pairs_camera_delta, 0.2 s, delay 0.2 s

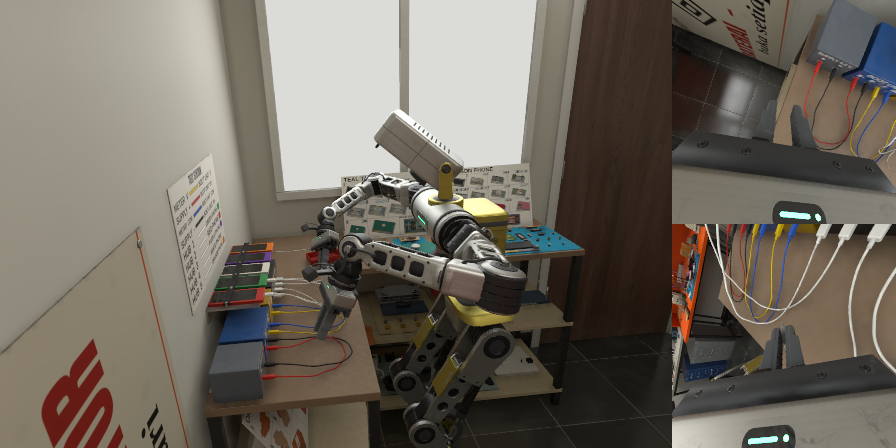R -48 151 1466, -6 87 -49, -64 35 69, 7. L -34 238 916, -37 90 23, -22 -32 92, 21. Base. Camera 740, -6 -94 -34

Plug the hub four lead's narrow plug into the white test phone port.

R: position x=-24 y=-6 z=-23 rotation rx=-8.8 ry=+13.8 rz=-5.0 grip=-7 | L: position x=+0 y=+0 z=+0
